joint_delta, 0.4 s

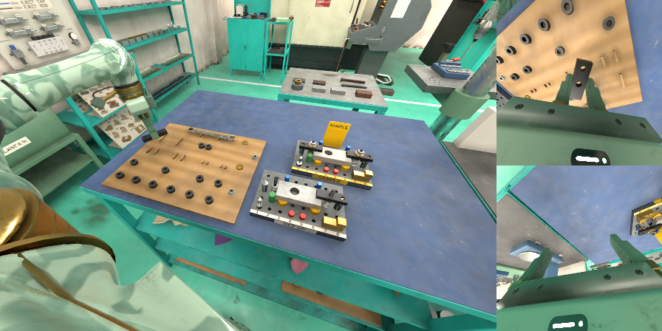R joints 133 63 -116 116 -121 82 -149, 533 -305 1059, 48 0 -87, 0 100 1, 110. L joints 96 90 -82 88 135 -115 12, 401 565 983, 2 -12 -99, 42 90 -10, 26. Torso joints 286. Base. Camera 155 44 1324, 59 38 -71, 54 -84 0

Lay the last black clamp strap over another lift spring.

R499501500500500499500500 L550432451672490509588474 B500500500
